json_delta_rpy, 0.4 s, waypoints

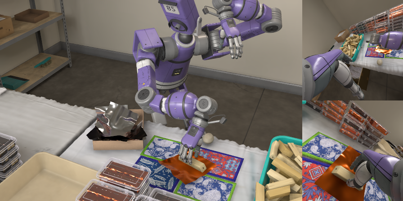R 667 -208 40, 0 0 -100, 48 -88 0, 33, tips 14 21 125, 21 69 126, 4 69 126, -13 69 122. L 394 77 350, 0 0 -100, -100 0 0, 96, tips 15 12 123, 21 -106 124, 4 -106 125, -13 -107 122. Camera 1685 -754 1018, -80 29 -52, 35 94 -1

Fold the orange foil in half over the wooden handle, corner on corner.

{"right": {"position": {"x": 37.1, "y": -54.7, "z": 43.2}, "rotation": {"roll": 7.0, "pitch": -0.5, "yaw": -2.7}, "grip": 0.75, "thumb": {"thumb_x": 0.4, "thumb_y": -19.7, "thumb_z": -0.4}, "index": {"index_x": 0.0, "index_y": 22.2, "index_z": -0.4}, "middle": {"middle_x": 0.0, "middle_y": 21.9, "middle_z": -0.4}, "ring": {"ring_x": 0.0, "ring_y": 21.5, "ring_z": 0.1}}, "left": {"position": {"x": 0.0, "y": -0.1, "z": 0.0}}}
